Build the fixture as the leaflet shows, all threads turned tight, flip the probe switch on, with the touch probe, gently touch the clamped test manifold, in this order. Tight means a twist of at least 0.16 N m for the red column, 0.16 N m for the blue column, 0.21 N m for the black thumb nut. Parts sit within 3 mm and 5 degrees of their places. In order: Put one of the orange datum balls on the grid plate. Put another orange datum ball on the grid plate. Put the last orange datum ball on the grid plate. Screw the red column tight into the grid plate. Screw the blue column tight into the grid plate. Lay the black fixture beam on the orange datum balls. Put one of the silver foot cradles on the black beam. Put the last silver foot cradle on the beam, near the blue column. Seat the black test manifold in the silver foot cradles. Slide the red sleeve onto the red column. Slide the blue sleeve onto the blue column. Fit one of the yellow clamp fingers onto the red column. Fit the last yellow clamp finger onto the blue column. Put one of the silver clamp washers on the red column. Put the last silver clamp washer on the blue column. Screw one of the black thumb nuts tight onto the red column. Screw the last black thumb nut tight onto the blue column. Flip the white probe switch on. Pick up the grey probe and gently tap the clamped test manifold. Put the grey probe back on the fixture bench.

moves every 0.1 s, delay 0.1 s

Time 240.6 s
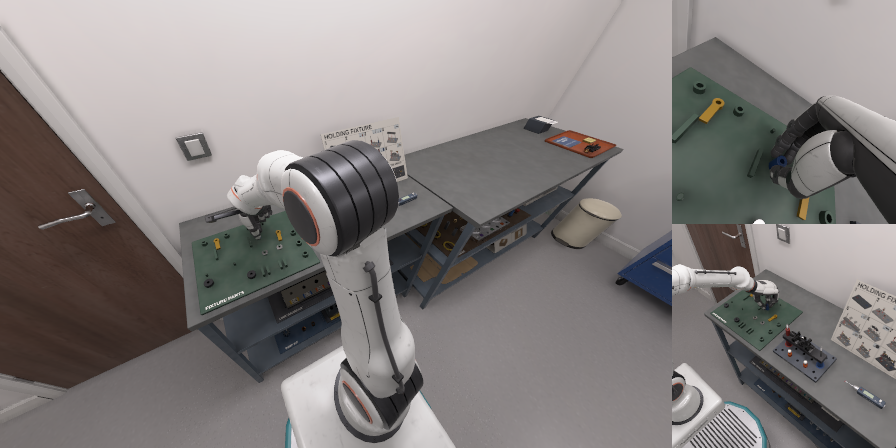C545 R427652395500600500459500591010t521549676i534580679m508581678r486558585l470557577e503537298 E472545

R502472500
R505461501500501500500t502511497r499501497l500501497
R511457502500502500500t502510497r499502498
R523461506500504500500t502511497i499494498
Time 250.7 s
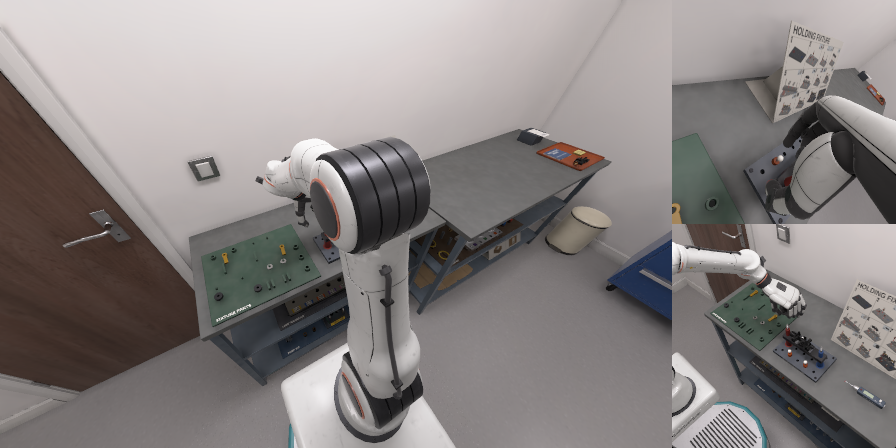C545 R476646409501600501555498584036t521526668i522605666m509562605r486557593l469555584e510535297 E472545

R450512486499508500500t502506490i502490495
R451512486499507500500t502510493i501490499
R451512486499507501500t502512494i501494500
R450512486499508501500i501496500
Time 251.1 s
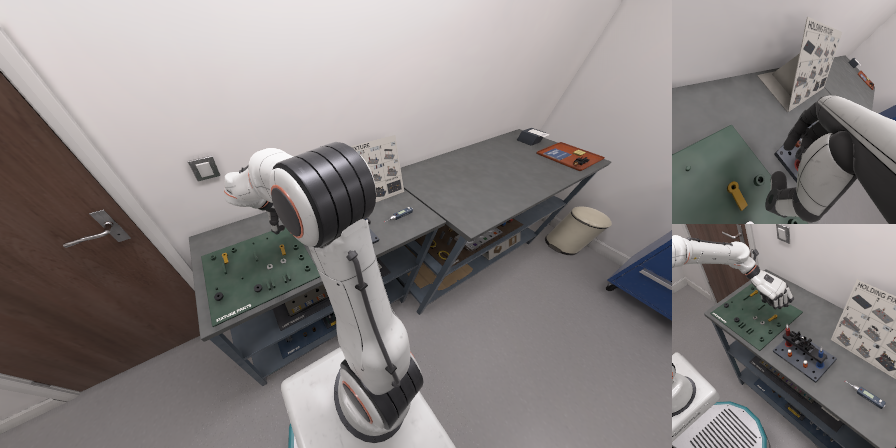C545 R454651403501600501565498576021t524535656i524592657m509562605r486557593l469555584e498540303 E472545

R451512486499508501500t500505500i500498500
R451512486499507501500t500502500
R451511486499507501500
R450512486499507501500t500498499i500499499
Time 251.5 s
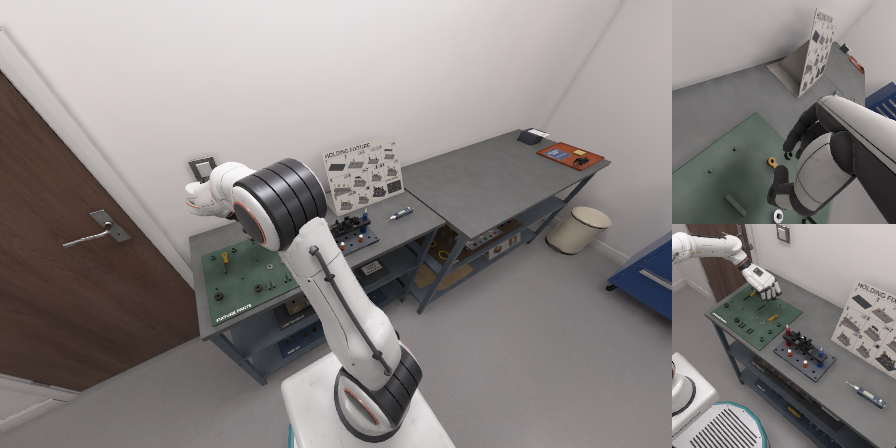C545 R431657397501600501574499568012t524542655i525590657m509562605r486557593l469555584e483548309 E472545

R452512487500507502500t501501499i501496499m500500499r500501499l501500499
R452512487500507502500t500502500i500499500m499500500r500500501l501500500
R451511487499507501500t500503500i500498500r500501500
R452513487499507501500i500502500m500500501r500500501
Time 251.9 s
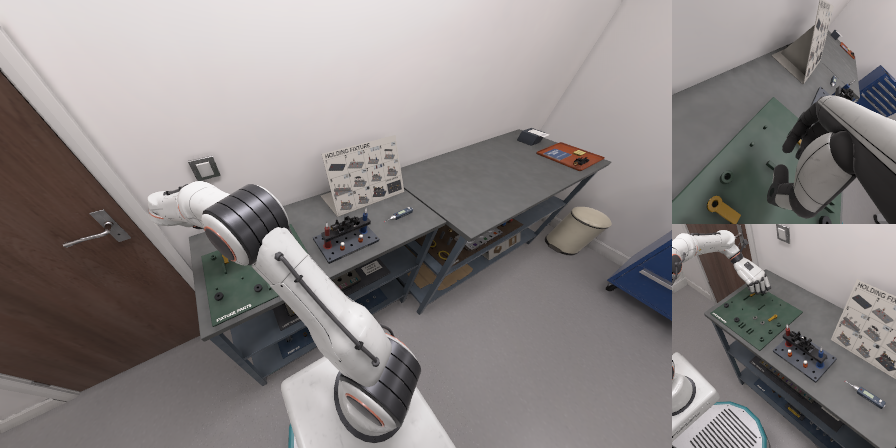C545 R410662390501600501581499558011t524543654i525588656m509561605r486557593l470555584e468560312 E472545

R454516488499507501500i500501500
R467520492500505501500
R483525496500503502500
R495518499
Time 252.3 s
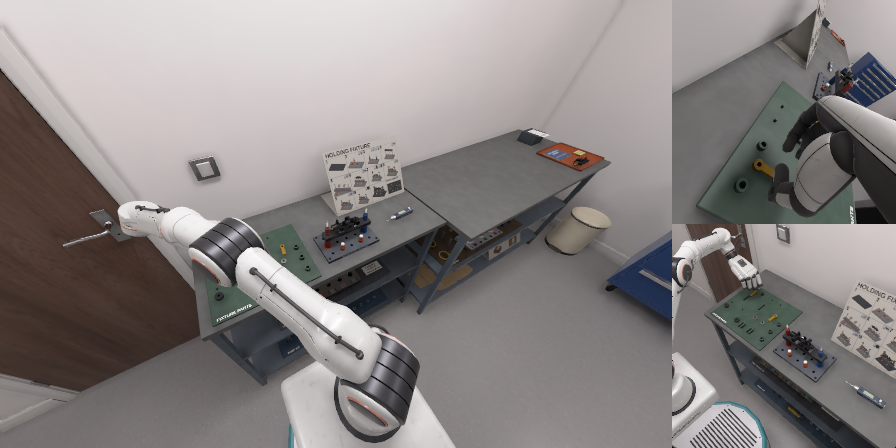C545 R392670385501600501587498550010t524544654i525589656m509561605r486557594l470555584e454580314 E472545

R500506500
hold
hold
hold
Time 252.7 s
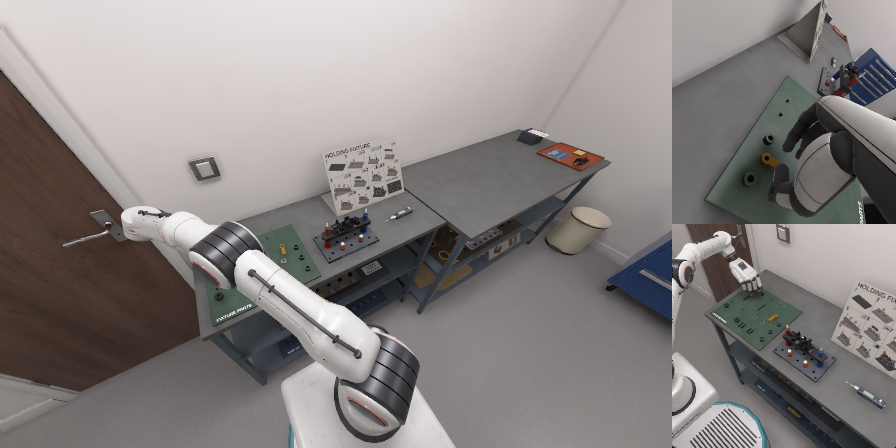C545 R391674385500600501587500550010t524544654i525589657m509561605r486557594l470555584e452583314 E472545

hold
R502499500
R503499501
hold
hold
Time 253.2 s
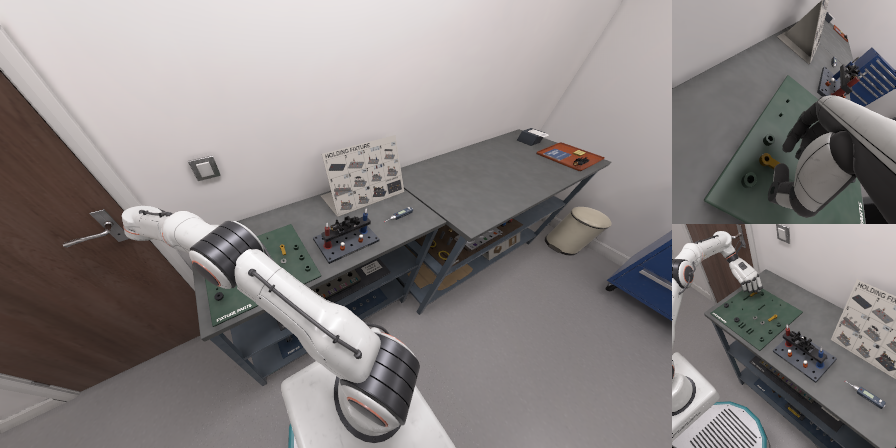C545 R392674386500600500587500550010t524544654i525589657m509561605r486557594l470555584e453582315 E472545

hold
R501508499
R501516500500501500500
R501519500
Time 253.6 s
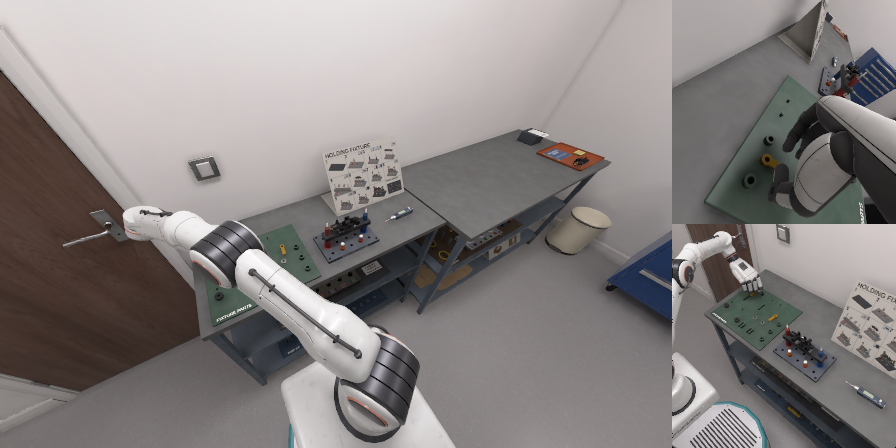C545 R392675386499600500587500550010t524544654i525589657m509561605r486557594l470555584e452583315 E472545

R501516500500500500500
R501510499
hold
hold
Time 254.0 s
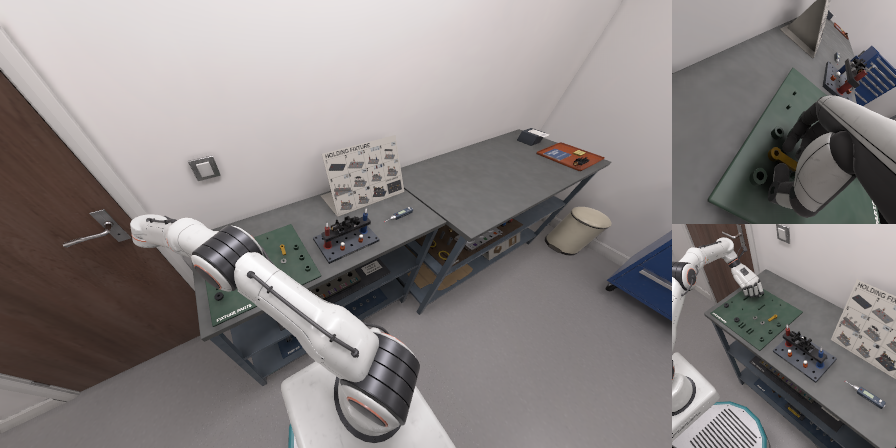C545 R392683386500600500587500549010t524544654i525589656m509561605r486557594l470555584e451587316 E472545

Rt500502500i500497500
Rt500504500i500495500
hold
Rt500503500i500495500
Rt500502500i500495500
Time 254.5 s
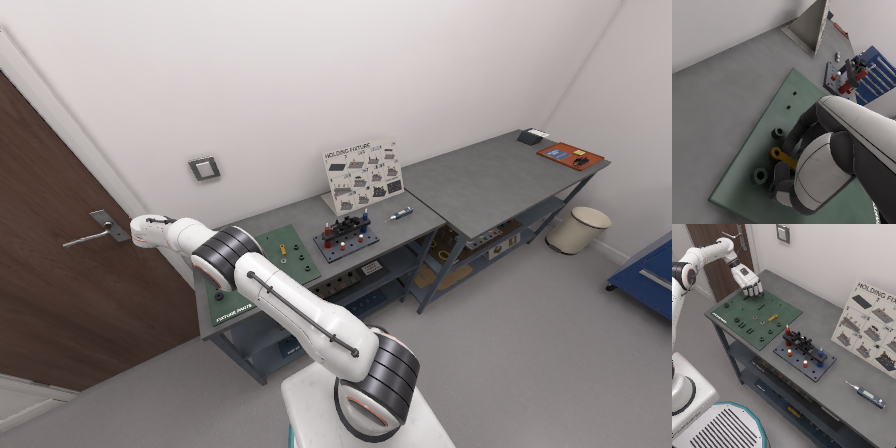C545 R391682386500600500587500549005t524548654i525586657m509561605r486557594l470555584e451587316 E472545

Rt500502500i501495500
Rt500503500i501495500
Rt500499500i500499499
Rt500501499i500498498m500500498r500500498l500500499
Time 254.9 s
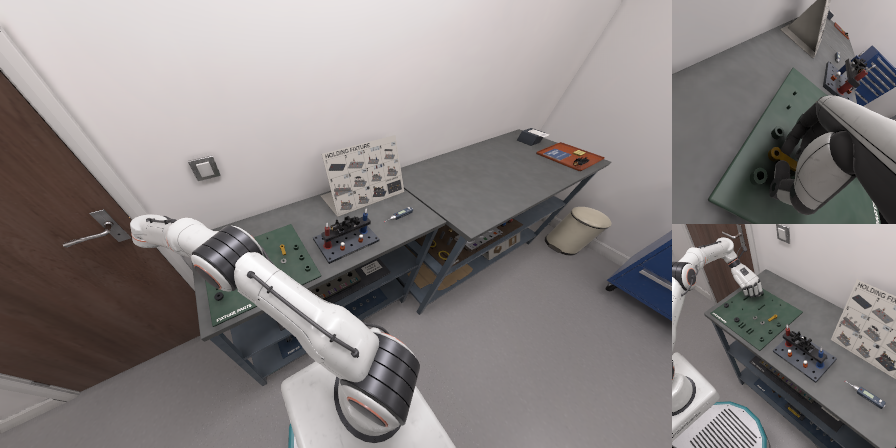C545 R391682386500600500587500549001t524549654i526582657m509561605r486557594l470555584e451587316 E472545

Rt501504498i501496497m500499495r500500496l501500496
Rt501505498i501495498r500500496
Rt501506498m500500495r500500496l501501496
Rm500500495r500500496l501501496
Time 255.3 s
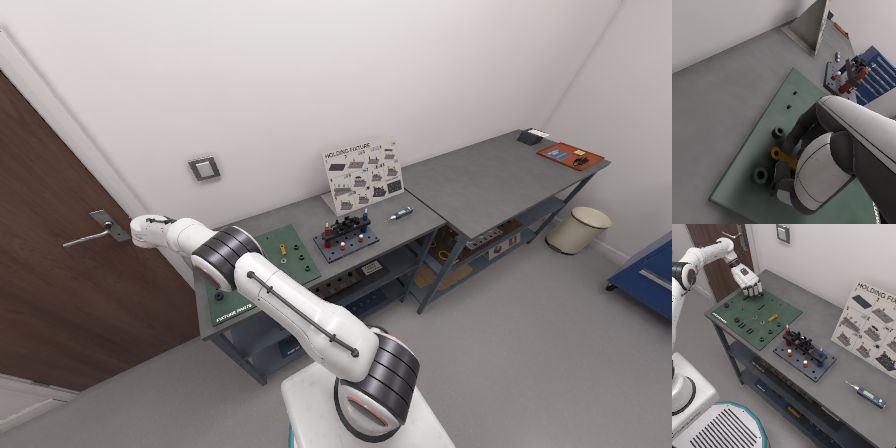C545 R391683386500600500587500549000t524550654i526581656m509561601r486557590l470555581e451587316 E472545

Ri501495498r500500496
Rm500500496r500501496l500501497
R501496500m500500496r499501496l500501497
R502485500
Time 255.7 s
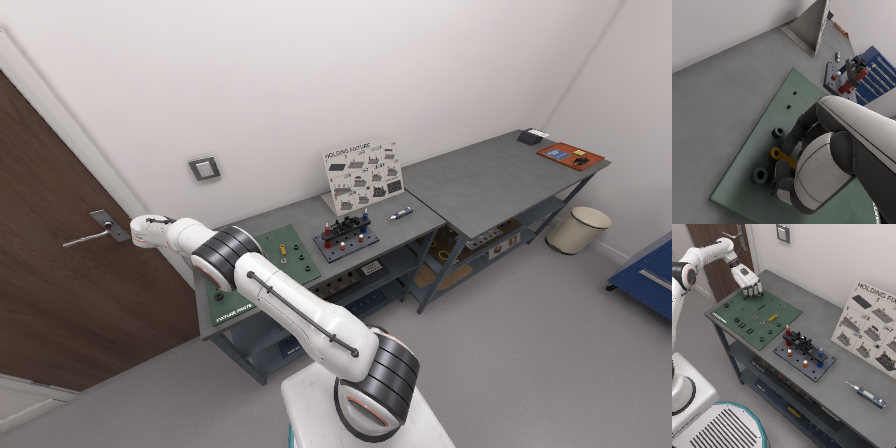C545 R391683386500600500587500549000t525550654i526581656m509561595r487557585l470557577e451587316 E472545

R504472500500499500500m500501496r499501496l500501497
R512462502500496500500
R521461503500492500500
R531467505500488500500m500502498r500502498l500501498
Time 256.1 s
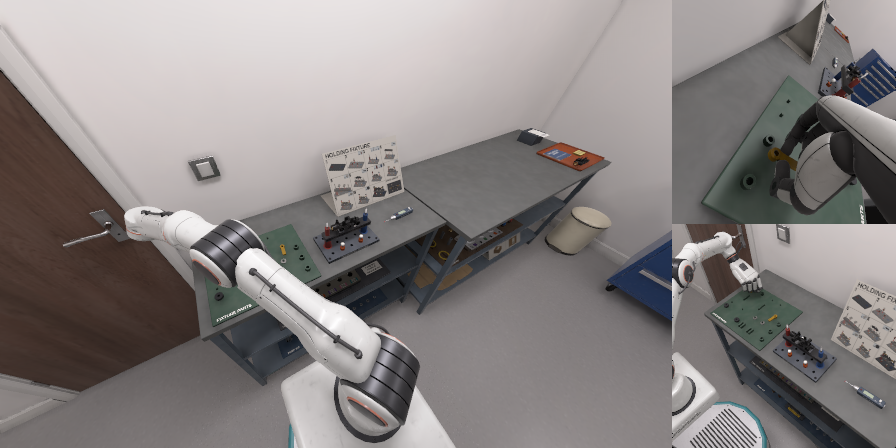C545 R394672386500600500585500552000t525550654i526581656m509562591r486558581l469558574e454579314 E472545

R539477506500485500500
R544484507500483500500
R545486507500482499500r499502499
R545488507500482499500
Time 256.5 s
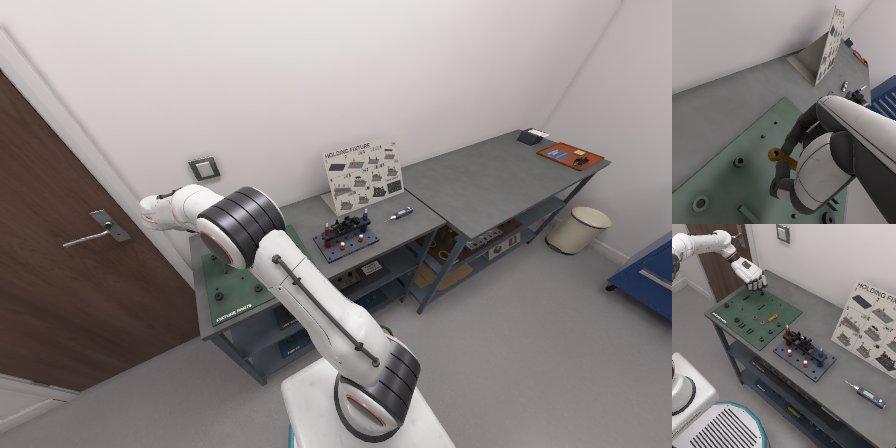C545 R409662389499600500572500570001t525550654i526581656m509564589r486560579l469559572e469558310 E472545

R546489507500482500500
R546489507500483500500
R545488508501483500500
R546488508501482500500
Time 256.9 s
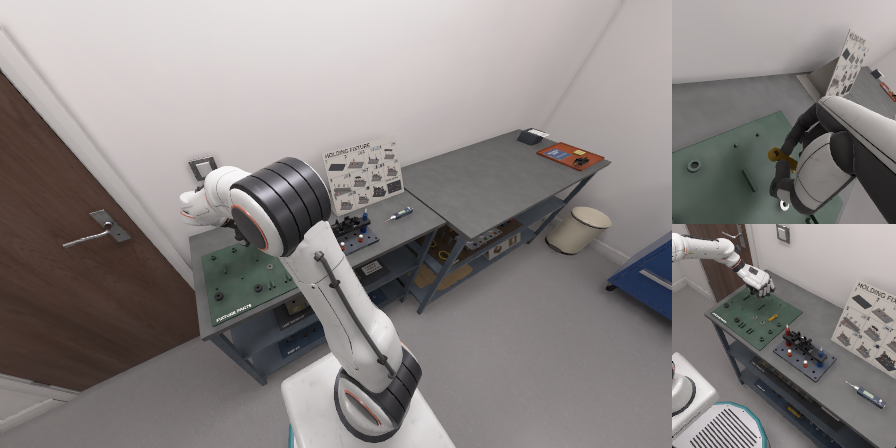C545 R430657393500600499546501589001t525550654i526581656m509564589r485561579l469559572e491541302 E472545

R546489507501482500500
R545489507501482499500
R545488507500483499500
R545488508500483500500
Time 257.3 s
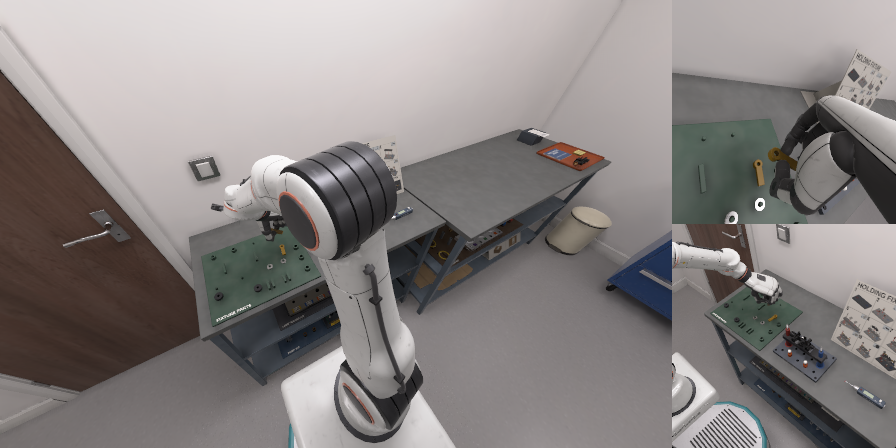C545 R450652397500600500519500598001t525550654i526581656m509564589r485561579l469559572e507535294 E472545

R545488508501483501500
R539490507501485500500
R533491506500487500500
R530493505500488500500
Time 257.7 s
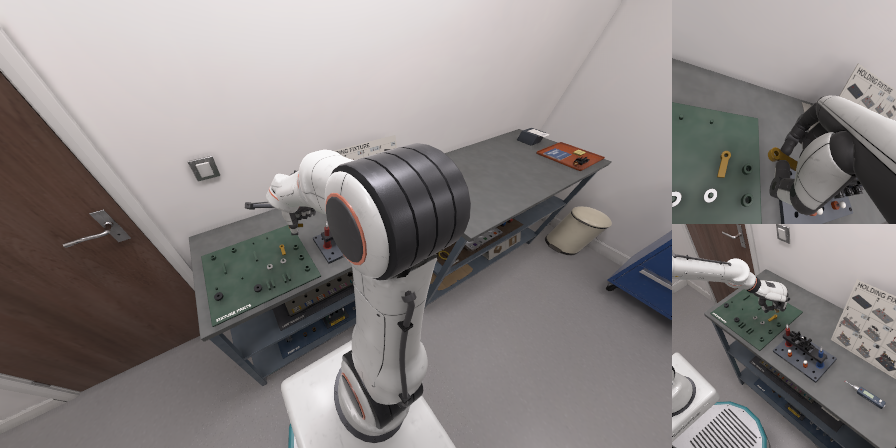C545 R466648400500600500497500600001t525550654i526581656m509564589r485561579l469559572e515533288 E472545

R528493505501490500500
R525493504501491500500
R524494504500491499500
R524494504500491499500
